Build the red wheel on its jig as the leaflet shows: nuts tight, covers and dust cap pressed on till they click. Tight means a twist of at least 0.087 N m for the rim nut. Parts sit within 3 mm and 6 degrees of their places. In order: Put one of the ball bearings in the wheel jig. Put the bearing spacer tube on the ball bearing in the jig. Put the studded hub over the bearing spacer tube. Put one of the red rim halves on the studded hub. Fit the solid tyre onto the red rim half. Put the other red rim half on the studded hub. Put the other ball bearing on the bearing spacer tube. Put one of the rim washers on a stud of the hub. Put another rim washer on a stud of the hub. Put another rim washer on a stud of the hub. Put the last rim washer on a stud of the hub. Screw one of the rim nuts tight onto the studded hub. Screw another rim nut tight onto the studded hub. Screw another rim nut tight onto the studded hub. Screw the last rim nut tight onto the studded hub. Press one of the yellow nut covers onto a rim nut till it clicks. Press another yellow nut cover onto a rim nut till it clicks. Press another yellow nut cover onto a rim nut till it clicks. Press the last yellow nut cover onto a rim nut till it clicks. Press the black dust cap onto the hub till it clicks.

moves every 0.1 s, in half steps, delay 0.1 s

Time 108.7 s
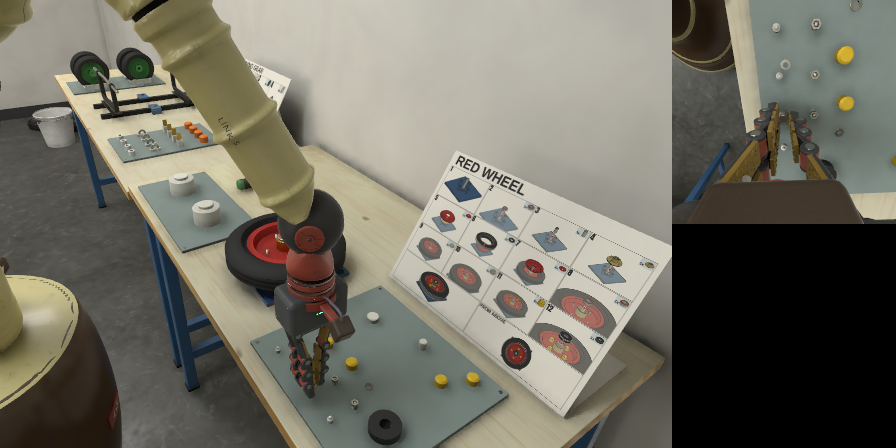C532 R494642372501600500583499556012e432489370

R481456572500494500500
R476468591500490500500
R473474601499490502500
R473474601502490501500
R473476601502490501500
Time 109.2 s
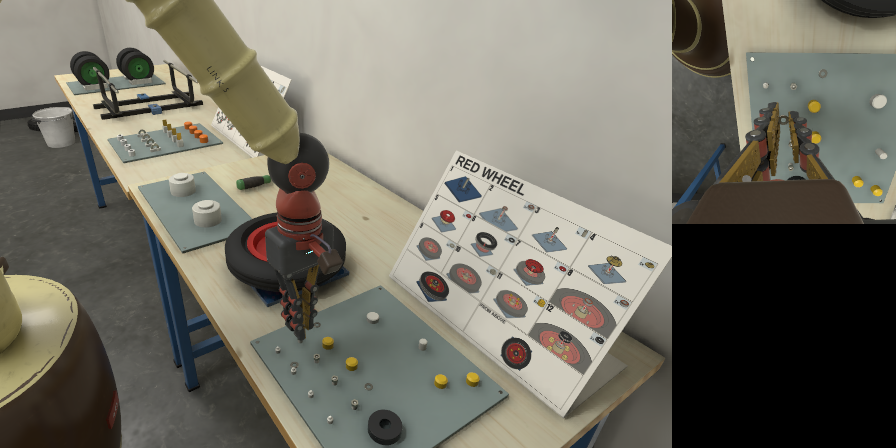C532 R488632394501600499579500561012e422484379

R473476599502490501500
R475476599502490501500
R473474599502492501500
R473474601502492501500
R474476601504490501500
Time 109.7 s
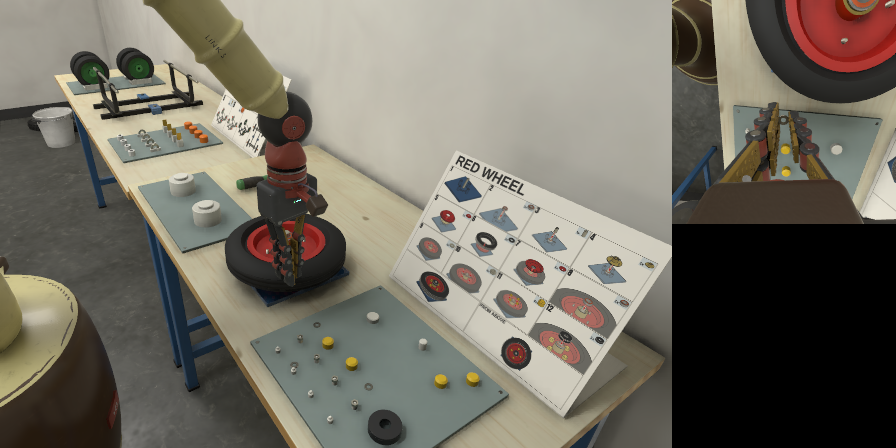C532 R481626421501600499574500568012e415482390

R473480601504490501500
R473484601502490501500
R473488601502490501500
R474490601502490501500
R474494597502490501500
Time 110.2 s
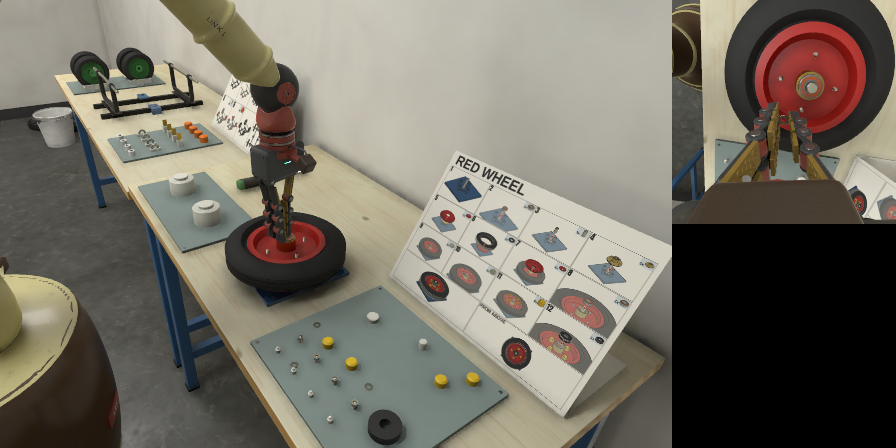C532 R474622448501600499567500574012e411483401

R477498589502490501500
R481514570
R487528548
R493540525504498501500
R497538509
